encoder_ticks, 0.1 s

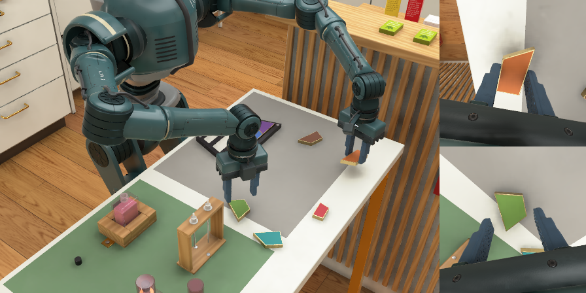R joints 98 42 -112 107 -90 72 98, 434 -177 55, 0 0 -100, 56 83 0, 55. L joints 92 14 -111 54 104 -74 -67, 600 123 51, 1 0 -100, -97 26 -1, 33. Torso joints 436. Base. Camera 917 -964 911, -45 65 -61, 82 57 0
3158,2529,771,3270,1026,2869,3164,55,3094,2205,782,2660,3227,1207,1281,33,436,0,0,2048

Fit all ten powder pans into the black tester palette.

3158,2529,771,3270,1026,2869,3164,55,3166,2280,753,2885,3225,1228,1438,25,436,0,0,2048
